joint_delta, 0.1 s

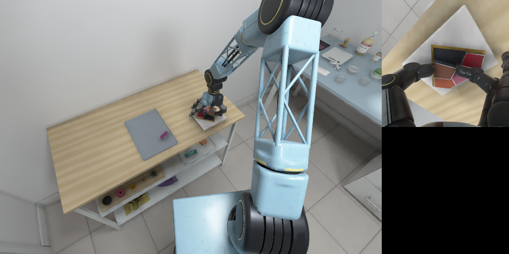R joints 15 46 19 108 -27 30 -50, 693 -9 47, 0 0 -100, 31 95 0, 39, tips 0 -33 158, 30 111 168, 0 29 160, -30 110 168. Torso joints 541. Camera 12 194 882, 58 -7 -81, -13 -99 0

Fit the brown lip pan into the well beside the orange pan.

R497504497501498495503485t500503499i500500500m500496498r500501500
